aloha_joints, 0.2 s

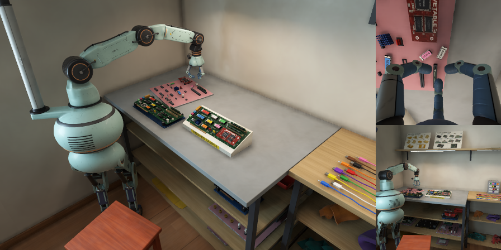R joints 59 68 39 7 71 30, 333 -601 72, -1 2 -100, -2 -100 -2, 28, tips 0 -22 132, 19 11 132, -19 11 132. Torso joints 281. Base. Camera -1304 -469 805, 83 -2 -55, -7 -100 -6
[1.037, 1.182, 0.681, 0.117, 1.235, 0.519, 0.20, 0.000, -0.022, 0.132, 0.019, 0.011, 0.132, -0.019, 0.011, 0.132, 0.281, 0.000, 0.000, 0.000]

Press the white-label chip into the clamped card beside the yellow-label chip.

[1.032, 1.256, 0.531, 0.113, 1.292, 0.445, 0.20, 0.000, -0.022, 0.132, 0.020, 0.011, 0.133, -0.019, 0.011, 0.132, 0.281, 0.000, 0.000, 0.000]
